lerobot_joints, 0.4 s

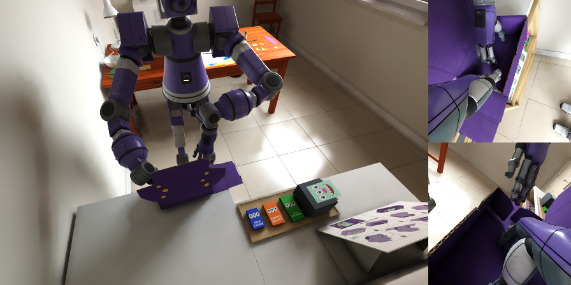R joints 65 27 -64 55 96 -67 -85, 495 -115 816, 1 0 -100, -11 99 0, 76, tips 16 1 124, 21 92 125, 5 92 124, -13 93 122. L joints 79 32 -85 108 60 -83 45, 366 52 910, -42 26 -87, -74 45 50, 31, tips 55 -104 74, 28 -145 95, 4 -153 102, -18 -145 97. Torso joints 505. Base. Camera 979 -35 1644, -66 12 -75, 19 98 -1
{"right_j1.pos": 65.2, "right_j2.pos": 26.8, "right_j3.pos": -63.6, "right_j4.pos": 55.5, "right_j5.pos": 95.9, "right_j6.pos": -66.8, "right_j7.pos": -85.0, "right_grip.pos": 80, "right_thumb_x.pos": 15.9, "right_thumb_y.pos": 0.6, "right_thumb_z.pos": 124.1, "right_index_x.pos": 20.6, "right_index_y.pos": 91.8, "right_index_z.pos": 124.8, "right_middle_x.pos": 4.5, "right_middle_y.pos": 92.5, "right_middle_z.pos": 124.1, "right_ring_x.pos": -12.8, "right_ring_y.pos": 93.5, "right_ring_z.pos": 122.0, "left_j1.pos": 78.6, "left_j2.pos": 31.8, "left_j3.pos": -85.3, "left_j4.pos": 108.0, "left_j5.pos": 60.4, "left_j6.pos": -82.9, "left_j7.pos": 44.8, "left_grip.pos": 32, "left_thumb_x.pos": 55.4, "left_thumb_y.pos": -103.7, "left_thumb_z.pos": 74.3, "left_index_x.pos": 28.2, "left_index_y.pos": -145.5, "left_index_z.pos": 94.6, "left_middle_x.pos": 3.9, "left_middle_y.pos": -153.0, "left_middle_z.pos": 101.6, "left_ring_x.pos": -17.7, "left_ring_y.pos": -144.9, "left_ring_z.pos": 97.4, "t1.pos": 504.5, "forward.pos": 0.0, "left.pos": 0.0, "turn_left.pos": 0.0}

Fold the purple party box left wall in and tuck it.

{"right_j1.pos": 64.8, "right_j2.pos": 25.4, "right_j3.pos": -65.1, "right_j4.pos": 53.1, "right_j5.pos": 93.8, "right_j6.pos": -65.6, "right_j7.pos": -85.1, "right_grip.pos": 80, "right_thumb_x.pos": 14.9, "right_thumb_y.pos": 1.7, "right_thumb_z.pos": 124.3, "right_index_x.pos": 20.7, "right_index_y.pos": 92.2, "right_index_z.pos": 125.6, "right_middle_x.pos": 3.7, "right_middle_y.pos": 92.6, "right_middle_z.pos": 125.4, "right_ring_x.pos": -12.7, "right_ring_y.pos": 93.7, "right_ring_z.pos": 122.0, "left_j1.pos": 73.3, "left_j2.pos": 50.8, "left_j3.pos": -85.7, "left_j4.pos": 125.6, "left_j5.pos": 47.5, "left_j6.pos": -71.8, "left_j7.pos": 47.4, "left_grip.pos": 31, "left_thumb_x.pos": 56.0, "left_thumb_y.pos": -103.5, "left_thumb_z.pos": 74.8, "left_index_x.pos": 27.1, "left_index_y.pos": -145.9, "left_index_z.pos": 93.2, "left_middle_x.pos": 4.0, "left_middle_y.pos": -153.0, "left_middle_z.pos": 101.5, "left_ring_x.pos": -17.6, "left_ring_y.pos": -144.5, "left_ring_z.pos": 97.7, "t1.pos": 503.4, "forward.pos": 0.0, "left.pos": 0.0, "turn_left.pos": 0.0}
